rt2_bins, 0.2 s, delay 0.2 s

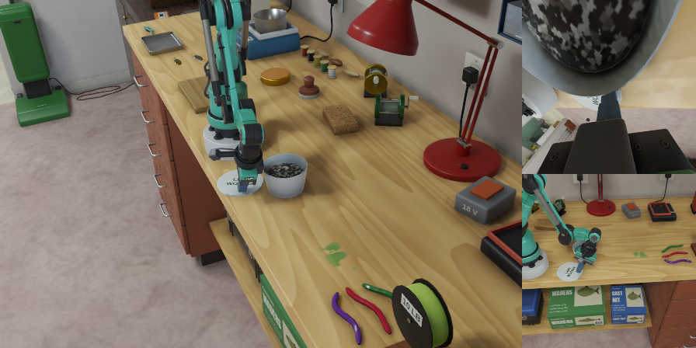R 58 -203 900, -24 33 -91, 25 -89 -39, 0. Camera 303 -1251 1632, -16 82 -55, 99 14 -7

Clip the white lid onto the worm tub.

0 134 113 127 118 124 126 255
